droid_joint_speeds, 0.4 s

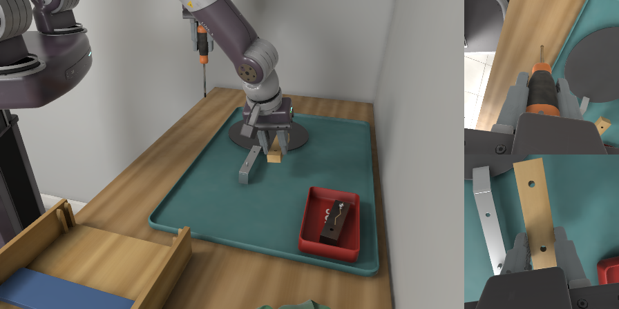R joints 13 45 37 57 34 32 -107, 592 -239 81, 28 24 -93, 89 -42 16, 29. L joints -17 19 23 89 0 49 94, 455 69 239, 0 0 -100, 98 -22 0, 30. Torso joints 808. Base. Camera 402 -921 456, 12 86 -49, 99 -13 0

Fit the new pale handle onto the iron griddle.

[-0.04, -0.53, 0.46, 0.40, 0.36, -0.27, -0.38, 0.79, 0.00, 0.01, 0.00, -0.01, 0.00, 0.00, 0.00, 0.78, 0.000, 0.000, 0.000, 0.000]
